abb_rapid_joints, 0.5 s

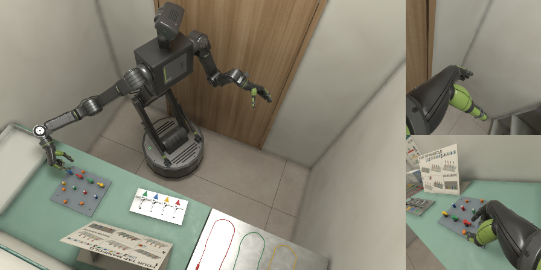R joints -37 42 98 57 89 -90 -14, 78 -723 90, 60 47 -65, 61 -79 -1, 18, tips 15 24 124, 15 69 126, 6 44 74, -10 40 66, -21 39 59. L joints 15 13 -3 130 -13 -87 98, 520 278 184, 82 -30 -49, -29 -95 9, 96, tips 15 12 123, 21 -106 124, 4 -106 125, -13 -107 122, -28 -104 102. Torso joints 470. Base. Camera 1002 -687 1542, -35 36 -86, 68 73 3
T_ROB_R: MoveAbsJ [-36.9,41.7,98.1,56.9,89.4,-90.2,-14.5], vmax, fine, tool0;
T_ROB_R: g_MoveTo 18.0;
T_ROB_R: Set_thumb [14.6,23.5,124.4];
T_ROB_R: Set_index [15.0,69.5,125.8];
T_ROB_R: Set_middle [6.1,43.7,74.3];
T_ROB_R: Set_ring [-10.0,40.0,66.1];
T_ROB_R: Set_little [-21.5,39.2,59.5];
T_ROB_L: MoveAbsJ [15.0,12.6,-2.6,130.3,-12.6,-86.7,97.9], vmax, fine, tool0;
T_ROB_L: g_MoveTo 96.0;
T_ROB_L: Set_thumb [15.0,12.0,123.1];
T_ROB_L: Set_index [21.1,-105.7,124.2];
T_ROB_L: Set_middle [4.0,-106.2,125.3];
T_ROB_L: Set_ring [-12.6,-106.9,121.5];
T_ROB_L: Set_little [-28.2,-104.4,102.2];
Set_torso [469.9];
Set_base [0.0,0.0,0.0];

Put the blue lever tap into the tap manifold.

T_ROB_R: MoveAbsJ [-39.8,51.7,101.2,33.2,88.5,-87.1,-27.1], vmax, fine, tool0;
T_ROB_R: g_MoveTo 18.1;
T_ROB_R: Set_thumb [14.7,23.5,124.4];
T_ROB_R: Set_index [14.8,69.8,125.8];
T_ROB_R: Set_middle [6.1,43.6,74.3];
T_ROB_R: Set_ring [-10.0,40.1,65.7];
T_ROB_R: Set_little [-21.0,39.4,58.6];
T_ROB_L: MoveAbsJ [15.0,12.7,-2.5,130.3,-12.5,-86.7,97.9], vmax, fine, tool0;
Set_base [-0.1,0.0,0.0];
